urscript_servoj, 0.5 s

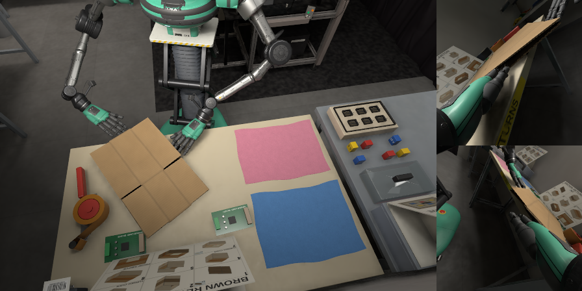R joints -3 44 -9 83 94 -63 -88, 371 -301 760, 5 16 -99, 34 93 17, 30, tips 56 104 74, 27 143 97, 4 154 102, -18 145 97, -40 121 88. L joints 30 46 -76 100 -13 -26 66, 416 73 761, 24 -15 -96, -79 54 -29, 29, tips 56 -104 74, 27 -143 97, 4 -154 101, -18 -144 98, -39 -121 88. Torso joints 340. Base. Camera 965 289 1711, -51 -7 -86, -14 99 0
servoj([-0.0457, 0.7745, -0.1650, 1.4408, 1.6423, -1.1044, -1.5337]) # right
rq_move(176) # right
set_thumb([0.056, 0.104, 0.074]) # right
set_index([0.027, 0.143, 0.097]) # right
set_middle([0.004, 0.154, 0.102]) # right
set_ring([-0.018, 0.145, 0.097]) # right
set_little([-0.040, 0.121, 0.088]) # right
servoj([0.5175, 0.8085, -1.3335, 1.7509, -0.2299, -0.4509, 1.1584]) # left
rq_move(177) # left
set_thumb([0.056, -0.104, 0.074]) # left
set_index([0.027, -0.143, 0.097]) # left
set_middle([0.004, -0.154, 0.101]) # left
set_ring([-0.018, -0.144, 0.098]) # left
set_little([-0.039, -0.121, 0.088]) # left
set_torso([0.340])
set_base([0.000, 0.000, 0.0000])

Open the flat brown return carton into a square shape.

servoj([-0.0170, 0.7530, -0.1762, 1.4273, 1.6358, -1.0963, -1.5273]) # right
set_thumb([0.056, 0.104, 0.075]) # right
set_middle([0.004, 0.153, 0.102]) # right
set_little([-0.040, 0.123, 0.085]) # right
servoj([0.5497, 0.8040, -1.3677, 1.7384, -0.1702, -0.4641, 1.1327]) # left
rq_move(217) # left
set_thumb([0.055, -0.103, 0.074]) # left
set_index([0.027, -0.140, 0.100]) # left
set_middle([0.004, -0.147, 0.109]) # left
set_ring([-0.017, -0.143, 0.099]) # left
set_little([-0.040, -0.123, 0.085]) # left
set_base([0.000, 0.000, -0.0001])
